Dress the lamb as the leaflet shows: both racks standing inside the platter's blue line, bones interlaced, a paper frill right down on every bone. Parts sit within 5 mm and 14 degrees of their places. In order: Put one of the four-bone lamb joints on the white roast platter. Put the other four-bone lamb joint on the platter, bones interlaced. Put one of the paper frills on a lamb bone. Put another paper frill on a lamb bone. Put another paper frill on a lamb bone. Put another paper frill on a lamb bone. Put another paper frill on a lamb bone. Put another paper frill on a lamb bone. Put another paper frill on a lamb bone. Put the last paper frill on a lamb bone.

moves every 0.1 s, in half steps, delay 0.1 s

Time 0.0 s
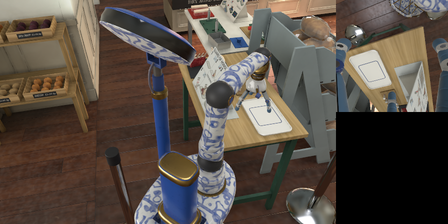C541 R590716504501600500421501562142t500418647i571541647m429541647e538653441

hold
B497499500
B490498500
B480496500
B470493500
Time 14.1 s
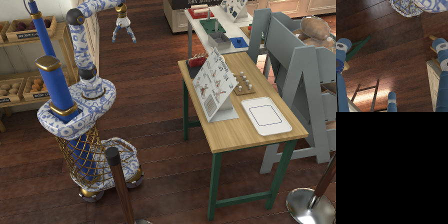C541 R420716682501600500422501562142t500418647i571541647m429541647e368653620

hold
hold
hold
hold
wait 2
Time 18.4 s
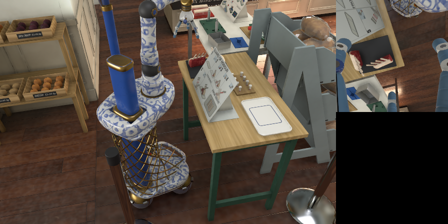C541 R522704665501600500422500562142t500418647i571541647m429541647e468640603

B508486500
B503494499
hold
hold
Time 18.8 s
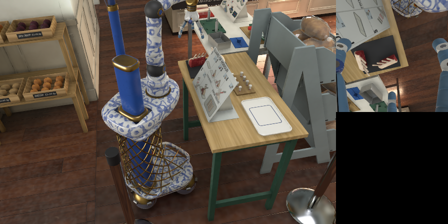C541 R528704664501600500422501563142t500418647i571541647m429541647e475640602

hold
hold
hold
B500499500
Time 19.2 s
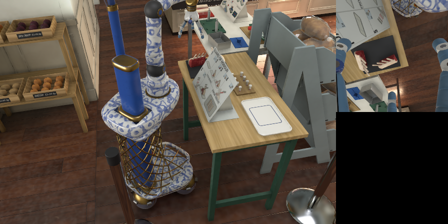C541 R528704664501600500422501563142t500418647i571541647m429541647e475640602

B500494500
B500483500
B500471500
B500461500
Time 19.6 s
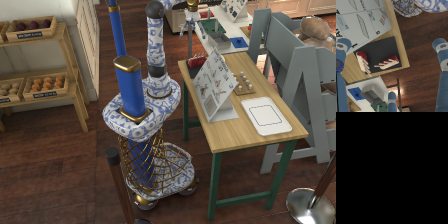C541 R531704661501600500422501563142t500418647i571541647m429541647e478640600

B499457500
B499458501
B500463501
B500472500
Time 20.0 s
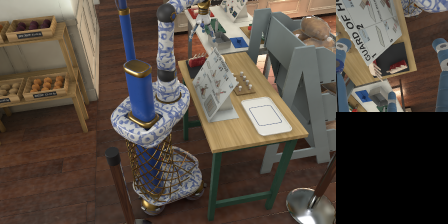C541 R546704649501600500422501562142t500418647i571541647m429541647e492640589

B500484500
hold
hold
hold
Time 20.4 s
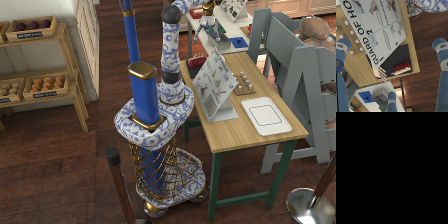C541 R550704646501600500422501562142t500418647i571541647m429541647e498640584

hold
hold
hold
R496512518500512500500
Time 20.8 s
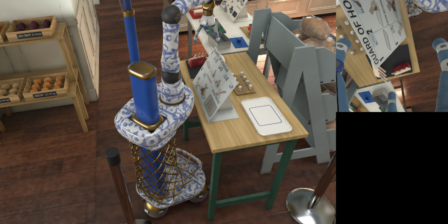C541 R550704646501600500422501562142t500418647i571541647m429541647e498640584

R493526539500524497500
R490540564501538494500
R488548578501548494500
R486552585501552494500
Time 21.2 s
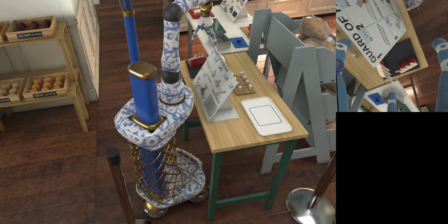C541 R548710656503600499437503578142t500418647i571541647m429541647e499640589

R484556589502554493500
R484556589502554493500
R485556591499554493500
R486558592499554493500
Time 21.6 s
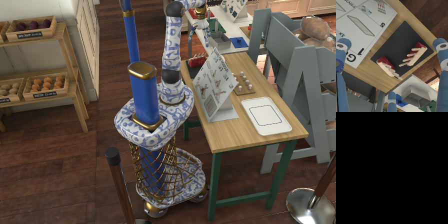C541 R545722676507600497473505596142t500418647i571541647m429541647e502643605

R485558591499554493500
R485556591498556494500
R485556591498556494500
R486558592498554494500
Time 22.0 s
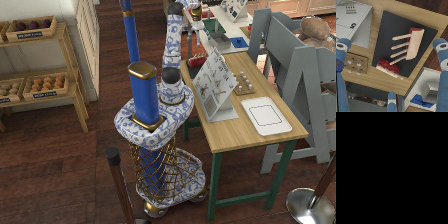C541 R542734695510599490515508599142t500418647i571541647m429541647e504652626

R487556590499554496500
R487556587498552497500
R489552583498548497500
R492540565498538497500
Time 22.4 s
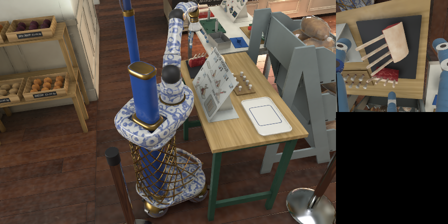C541 R539746714508598484552510585142t500418647i571541647m429541647e505670647

R495528545499526498500
R497514522502514499500
hold
hold
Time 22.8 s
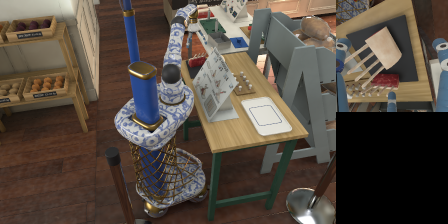C541 R538752723506598482566510574142t500418647i571541647m429541647e508685657

hold
R502520499
R502544496499500498500
R502566493
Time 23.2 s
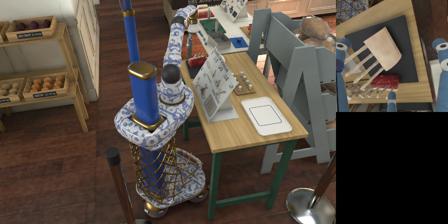C541 R538755722506598482566509575142t500418647i571541647m429541647e507685657

R504578492
R504576489
R504564489t500503500i498499500m502499500
R504548489t500508500i493496500m507496500
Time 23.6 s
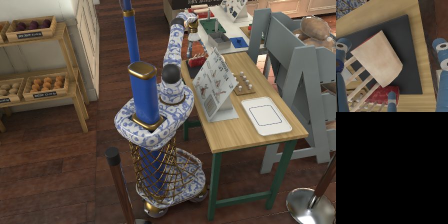C541 R539771720507598481566510574142t500418647i571541647m429541647e507688659

R504536492t500512500i490494500m510494500
R502518496t500511500i490495500m510495500
R500506497t500508500i491495500m509495500
R500500500t500494500i491495500m498501500
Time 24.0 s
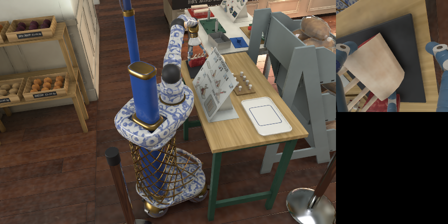C541 R539777719507598481566510574125t500429646i560535647m438537646e507689659

Rt500496501i499499500m501498501
Rt500501502i498498501m506495502
Rt500511502i492495501m515491502
R500498500500502500500t500513502i487493501m518489502
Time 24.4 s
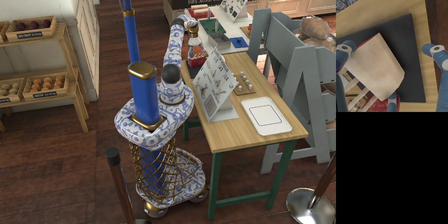C541 R539777719507598481566509575123t500426648i555532647m439536647e507689659

Rt500512501
R500500500t500512501i492496500m515487501
Rm513486501
hold
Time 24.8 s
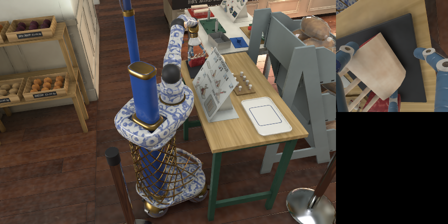C541 R539777719507598481567509574108t500430648i543525648m444537647e507689659

R500498500
R500486500
R500474500t500510501m512485501
R500460500
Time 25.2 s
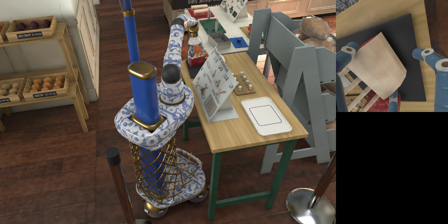C541 R539776719507598482567509574106t500431648i541524648m445537647e507689659

R500452500e492486493
R500456500m510484501
R499468498
hold
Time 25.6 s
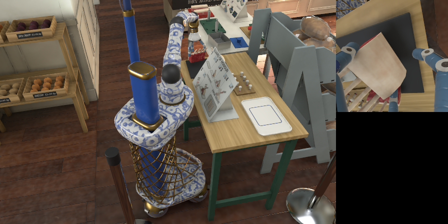C541 R539767719507598482567509574106t500431647i541524648m445536647e506685658

R500494500
hold
Rm510484501
R499494498
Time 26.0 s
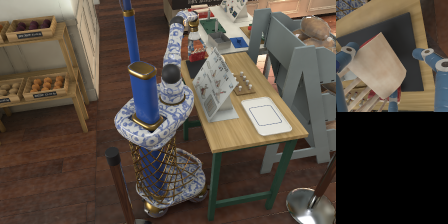C541 R539766719507598482567509574106t500431647i541524648m444536647e506685657

R502474499
R504452499
R507424499t501510501m509484500
R512406499
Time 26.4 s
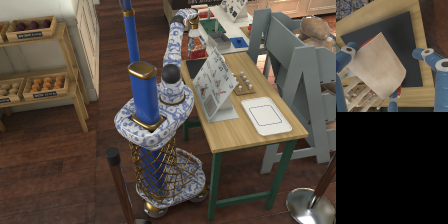C541 R540759719507598482567509574106t500431647i541524648m444535647e506683656

R519398492497502500500
R528396488
R541404481499504498500
R553414471
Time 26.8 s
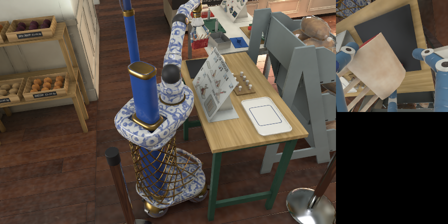C541 R545737717507598482568509573106t500430647i541524648m443535647e510680654

R566428461498502501500
R575444453498502501500
R583462447497504500500
R587476442
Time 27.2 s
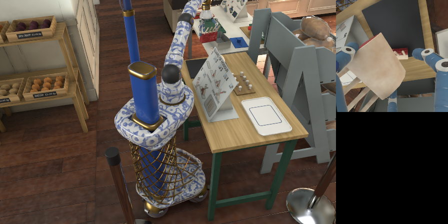C541 R560723709506598481569509572106t500430647i541524648m443535647e518678650

R587488439499502498500
R587498436499502498500
R584506436499504498500
R584512436
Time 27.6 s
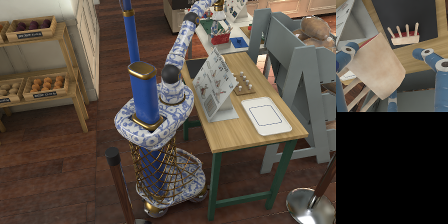C541 R579722695506598481571510570106t500430647i541524648m443535647e526675644

R580518434499502498500
R578522431
R576526432499502498500
R574530432
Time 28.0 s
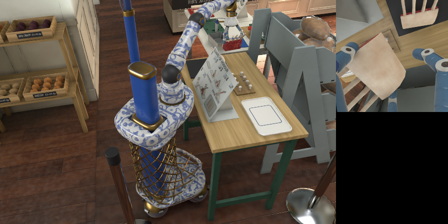C541 R596727681505598480572510569106t500430647i541524648m443535647e533673638

R572532430499502498500
R571534429499504498500
R567538427e529510482
R564540426
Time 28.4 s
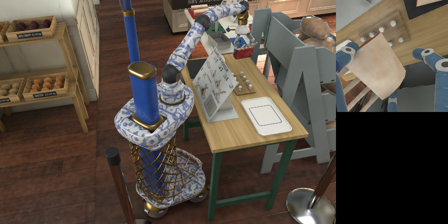C541 R612735665505598480573510567106t500430647i541524648m443535647e541674633

R560540424499502498500
R559540423
R555542421499502498500
R552544421499502498500
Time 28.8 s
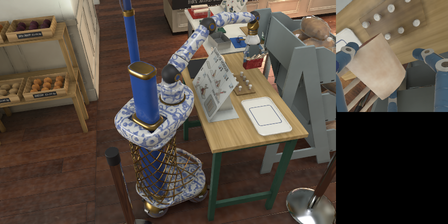C541 R626744649505598480574510567106t500430647i541524648m443535647e548677628

R547544417499502498500t501511502m509484501
R543546415499504498500
R537544412t501511502
R531544410499502498500t501511502
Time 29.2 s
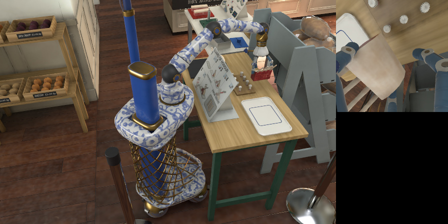C541 R636755631505598480575510565107t500430647i541524648m442534647e555680622

R521544407499502498500t501511501m510485501
R512542406
R503538403499504498500
R492534402
